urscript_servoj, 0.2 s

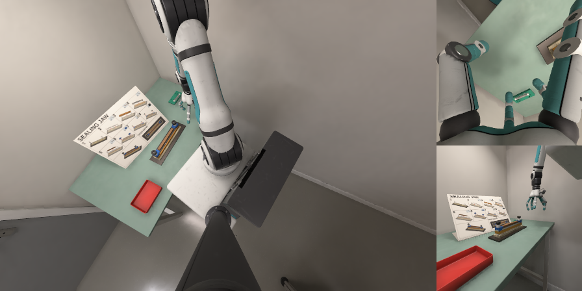R joints 31 33 122 -1 25 -38, 434 -223 149, 0 -1 -100, 99 14 0, 106, tips 0 -66 147, 113 -37 129, 35 48 147, -35 48 147, -113 -37 129. Torso joints 857. Base. Camera -25 140 927, 21 -29 -93, -81 -59 0
servoj([0.5352, 0.5744, 2.1229, -0.0131, 0.4413, -0.6612])
rq_move(83)
set_thumb([0.000, -0.066, 0.147])
set_index([0.113, -0.037, 0.129])
set_middle([0.035, 0.048, 0.147])
set_ring([-0.035, 0.048, 0.147])
set_little([-0.113, -0.037, 0.129])
set_torso([0.857])
set_base([0.000, 0.000, 0.0000])

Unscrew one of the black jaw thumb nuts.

servoj([0.4947, 0.5739, 2.1281, 0.0019, 0.4353, -0.2242])
rq_move(113)
set_thumb([0.000, -0.058, 0.147])
set_middle([0.028, 0.039, 0.147])
set_ring([-0.028, 0.039, 0.147])
